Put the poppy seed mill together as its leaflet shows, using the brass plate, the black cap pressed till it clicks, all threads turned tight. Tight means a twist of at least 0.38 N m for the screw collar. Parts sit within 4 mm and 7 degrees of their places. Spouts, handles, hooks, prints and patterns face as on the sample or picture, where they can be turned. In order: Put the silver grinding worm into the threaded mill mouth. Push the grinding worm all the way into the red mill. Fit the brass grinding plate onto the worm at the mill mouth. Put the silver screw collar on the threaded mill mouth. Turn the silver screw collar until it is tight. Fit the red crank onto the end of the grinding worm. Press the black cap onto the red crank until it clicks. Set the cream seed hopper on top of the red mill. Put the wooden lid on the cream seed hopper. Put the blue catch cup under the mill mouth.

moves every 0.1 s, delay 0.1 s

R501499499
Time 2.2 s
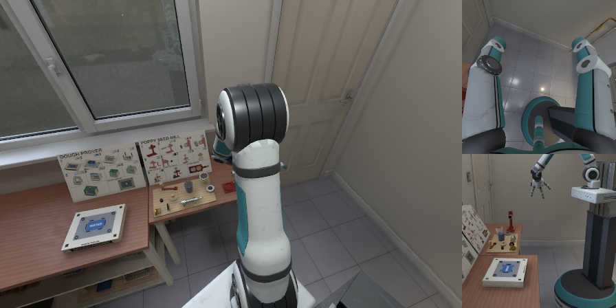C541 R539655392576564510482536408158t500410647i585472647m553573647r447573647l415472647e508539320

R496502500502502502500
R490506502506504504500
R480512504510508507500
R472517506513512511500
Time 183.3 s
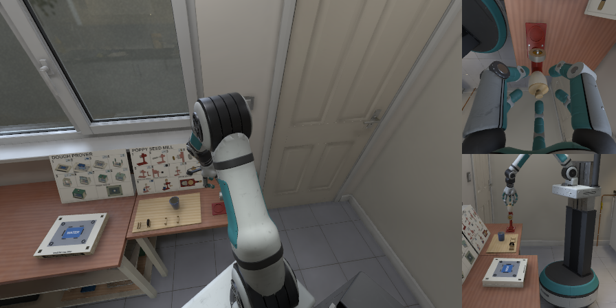C541 R479681406534592519552465578064t500460647i539488646m524533646r476533646l461487647e491550332

R462522488509464479500
R462526488509463481500
R462528488509462483500
R462529488509461486500
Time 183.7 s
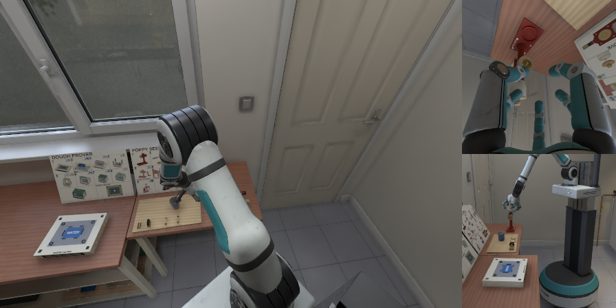C541 R465690403541578547500448586064t500460647i539488646m524533646r477533646l461487647e478555330

R462530489508461489500
R462530490507463493500
R463530490505465497500
R464528490503467500500
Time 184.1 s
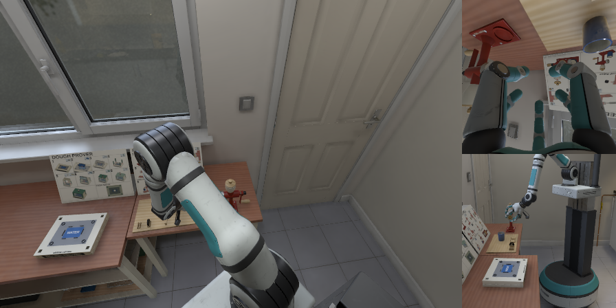C541 R444705398513566574444443560064t500460647i539488646m524533646r476533646l461487647e463567330

R466527491501470502500
R471523493499475504500
R477519495498480504500
R484513497499486504500
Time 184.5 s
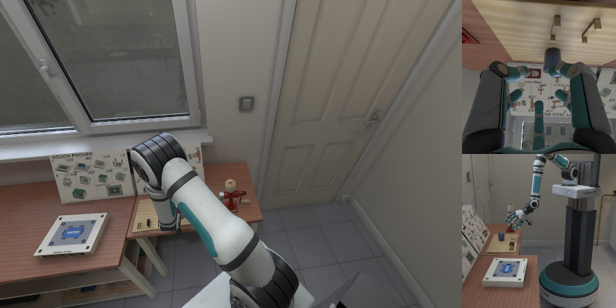C541 R430716394482566573428441536064t500460647i539488646m524533646r476533646l461487647e459575333

R490507499499491503500
R496503500499495502500
R500500501
hold
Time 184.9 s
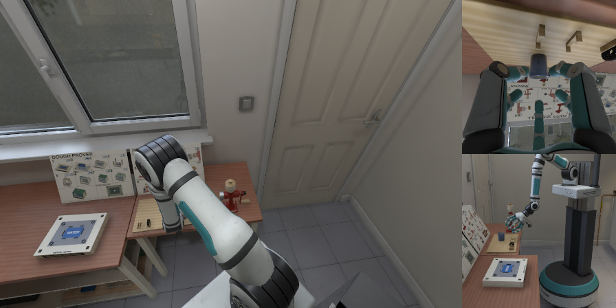C541 R426718394474566570426439530064t500460647i539488646m524533646r476533646l461487647e459577335

hold
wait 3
R502498501
hold
hold
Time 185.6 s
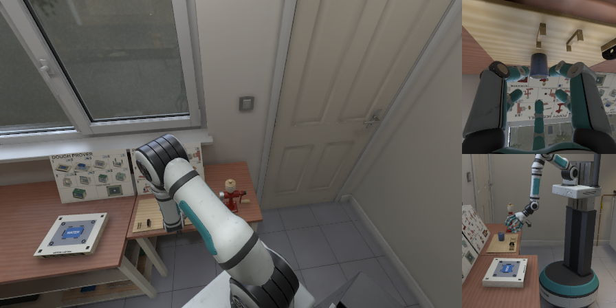C541 R427718394474566570427439530064t500460647i539488646m524533646r476533646l461487647e460577335

hold
Rt500499500m502502500r503496501l498500500
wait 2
Rr503496501
Rr503496501
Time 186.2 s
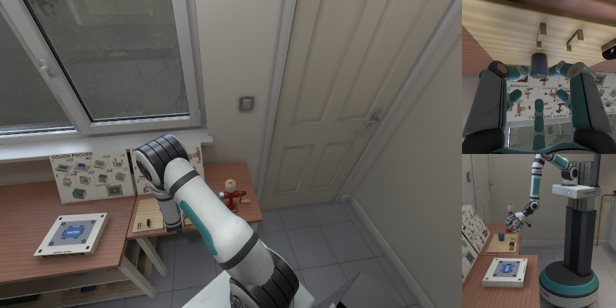C541 R427718394474566570427439530064t500459647i539488646m525534646r479530647l459487647e460577335

Rr503496501
Rr503496501
Rr503496501
Rr503496501
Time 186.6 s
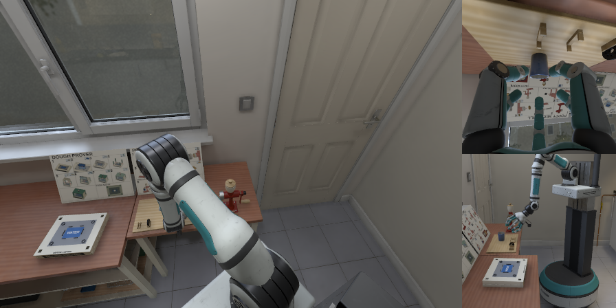C541 R427718394474566570427439530060t500459647i539488646m525535646r482525649l459487647e460577335

Rr503496500
Rr503496500
Rr503496500
R501500501r503496500
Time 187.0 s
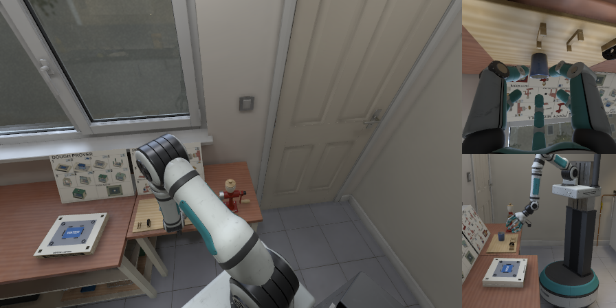C541 R427718394474566570427439530057t500459647i539488646m525535646r485521649l459487647e460577335

R499505506r503495499
R496511512501500500500r504494498
R493517518r504494498
R492521522r504494498
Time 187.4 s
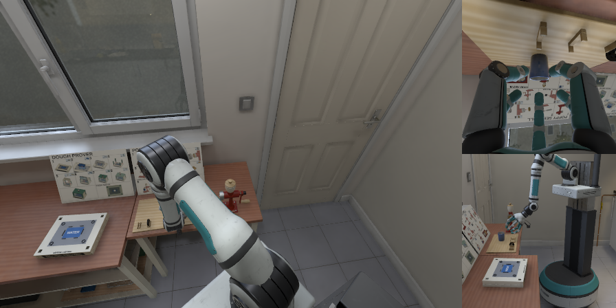C541 R425721398474565571426439529052t500459647i539488646m525535646r489515648l459487647e459582338

R494519522
R495515518
R496511512
R498508508
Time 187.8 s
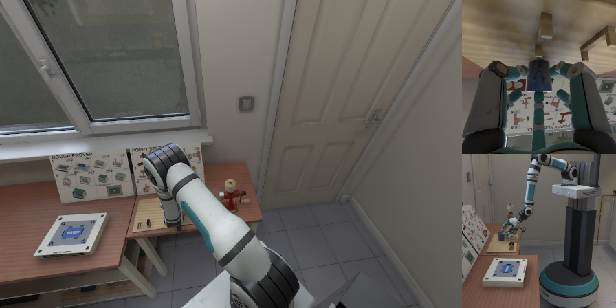C541 R422729406474565571427439529048t500459647i539488646m525535646r492511647l459487647e458589341

R500503505
hold
hold
hold
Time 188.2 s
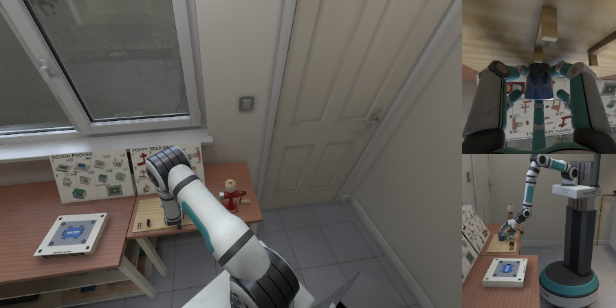C541 R421731408474565571426439529048t500459647i539488646m525535646r492510647l459487647e458592343

hold
Rt500506500i494502500m497496501l506502500
Rl505501501
Rm497496501l505501501
Rt500502500i496501500m496495500l506502500
Rm496495500l507502499
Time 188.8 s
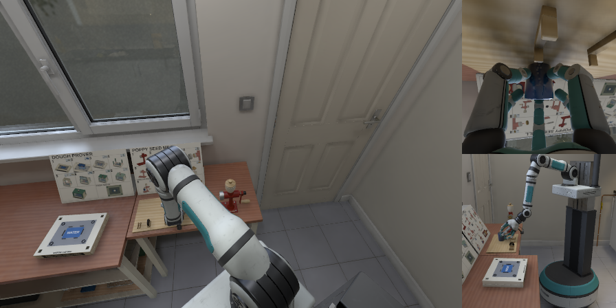C541 R421731408474565571426439529042t500464647i534489646m523531647r492510647l464488648e458592343

Rm496494499l507502499
Rm496495499l506502499
Rm495494499l507503499
Ri498501500m495494499l507503499
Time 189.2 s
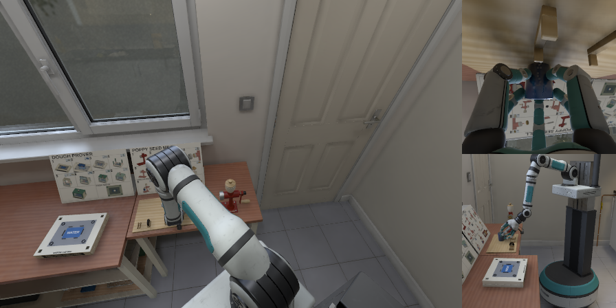C541 R421731408474565571426439529038t500465647i532490647m520527647r492510647l468489647e458592343

Ri497501500m494494498l508504498
Rm493492497l509505497
Ri496501500l510505496
Rm492492496
hold
R501495500
R501488500i501500498m496494497l508503497
R505481499500502500500i503499499m494492496l510504496
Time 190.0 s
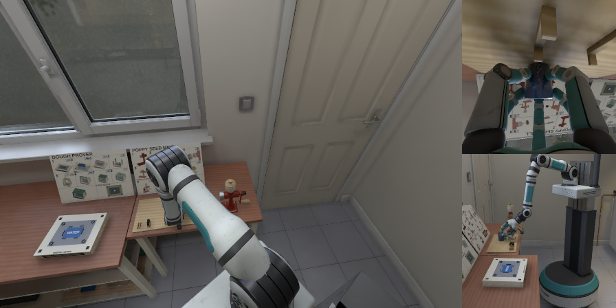C541 R421730408474565571426439529037t500465647i530490648m519526648r493510647l468489648e459590342

R512476497500506500500i505499499m493491496
R525480493500513500500i503500499m492492496l510506496
R541492490500522500500i499501500m491493496l509508496
R551503488500527500500i497501500m489495496l508509496
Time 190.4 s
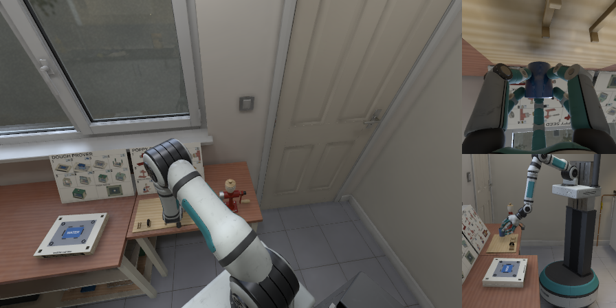C541 R427722407481566573430439537037t500465647i534489646m521525648r492510647l470488648e460583340

R555506486500530500500
R556506486500531499500
R557506486500531499500
R556506489500530499500
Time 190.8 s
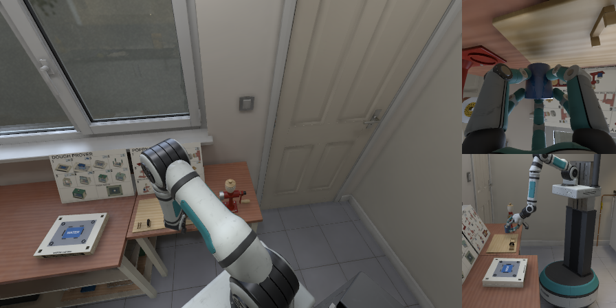C541 R450724401513566574451439562037t500465647i532490646m519527648r492510647l468491648e459583339

R554506494500527500500
R546506504500520500500
R534505515500511500500
R523504519500505500500
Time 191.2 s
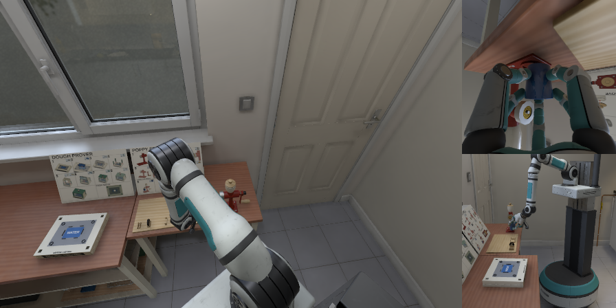C541 R473727399539566564477439576038t500465647i531490646m519527648r492510647l468491648e462585343

R515502516
R508501510
R504500504
hold
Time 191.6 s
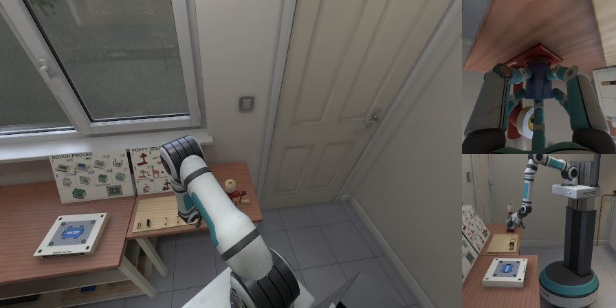C541 R480728405542566562481440577038t500465647i531490646m519527648r492510647l468491648e467587348

hold
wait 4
R500499499
hold
hold
